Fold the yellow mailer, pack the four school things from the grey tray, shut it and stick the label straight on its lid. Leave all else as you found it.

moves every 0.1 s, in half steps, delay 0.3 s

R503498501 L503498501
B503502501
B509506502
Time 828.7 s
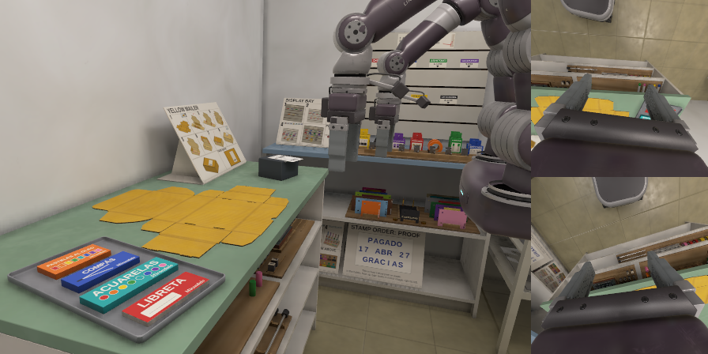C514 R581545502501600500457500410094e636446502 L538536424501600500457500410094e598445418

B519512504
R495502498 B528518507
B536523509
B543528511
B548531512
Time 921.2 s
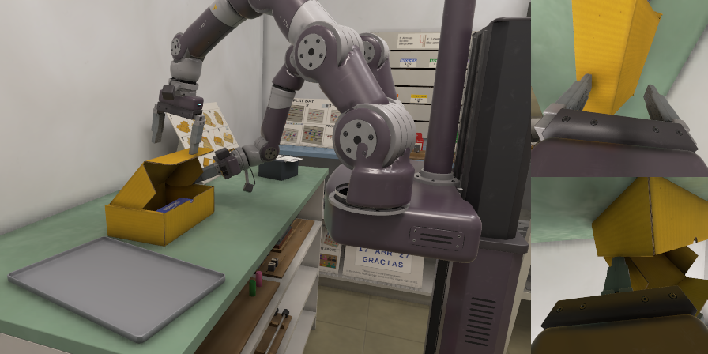C514 R449566504411534469534502406000e525483510 L446541477482598506407481532094e503458432

L487542505502500506491
L494544502504500509500
L497542499504500511496
L501538497504500511500
L505532496504500511500
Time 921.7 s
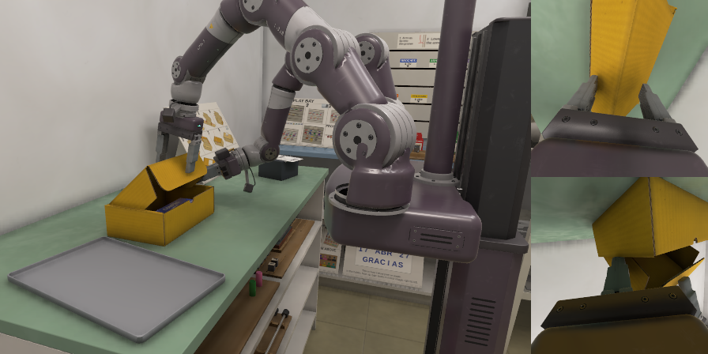C514 R449566504411534469533501406000e525483510 L445553478479598507408478532074e500462435

L505528496504500509500
L505530496503500507500
L505530496503498507500
L507530495
L516524491494500485500
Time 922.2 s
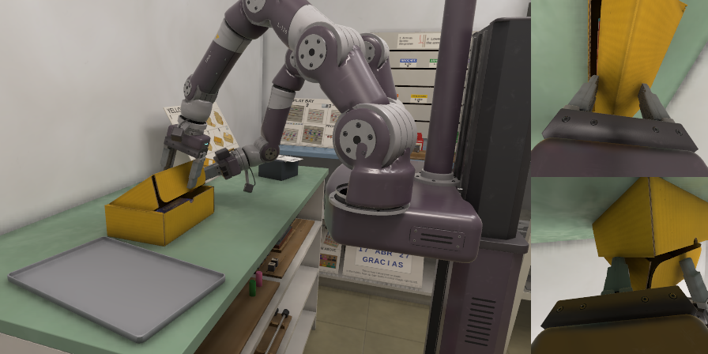C514 R449566504411534469533502406000e525483510 L446560478469594511411467532071e502462435

R502518495 L522518489487500467506
R506498498501502491500 L522520489485500458500
R509476501 L520524490486500460500
R509470501 L518530491488500466500
L511522496493500477500
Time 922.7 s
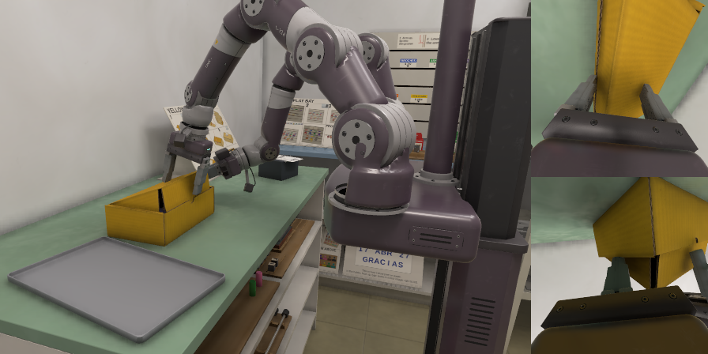C514 R449566504412536470532501405000e525482510 L449563477482598506407481532078e499464437

R502494499500500500500 L509522496495500487500
L505524496498500494503
L503516497
hold
hold
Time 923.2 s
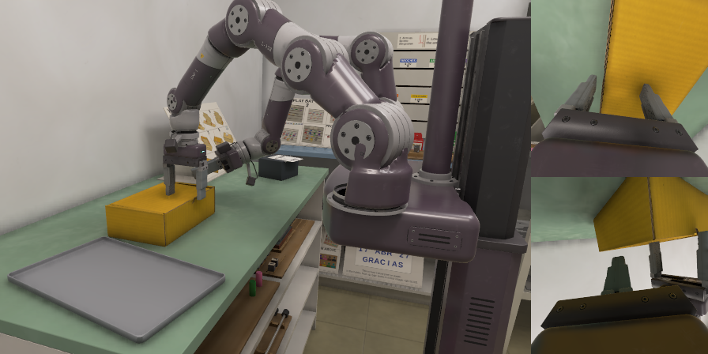C514 R450562505412537470532500405000e528478509 L451569476498600500406498533080e494471439

hold
R499500498
hold
hold
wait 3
R497500499
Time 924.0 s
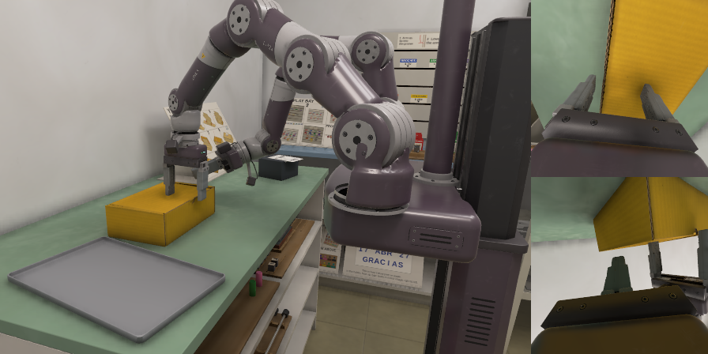C514 R450563505412537470532500405000e527478509 L451569476497600501406497533080e494471439

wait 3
R526488516499540509510 L493468488500488494495
R555476536499580518512 L481428473503470497478
R580474550495592519500 L459424447510442503500
R592478558487582520500 L442450426511418506483
R591488576474560521500 L429468419514406507500
